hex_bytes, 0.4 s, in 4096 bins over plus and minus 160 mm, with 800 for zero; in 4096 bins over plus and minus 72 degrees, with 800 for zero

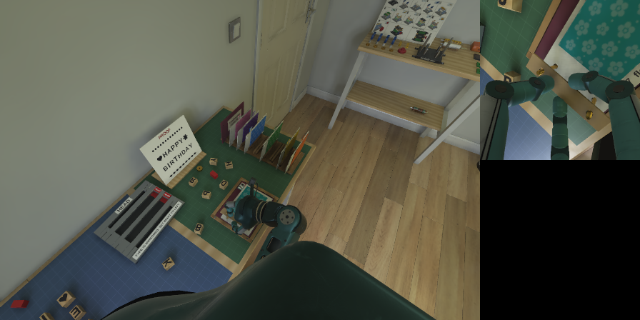R -16 706 311, -40 89 23, 75 46 -47, 21, tips 0 -16 151, 17 10 152, -17 10 152. Base. Head -52 52. Camera 768, 0 78 62, 100 0 0

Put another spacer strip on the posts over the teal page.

80787A8F2800800800F5580080080080E8038007F0805801800800800800800
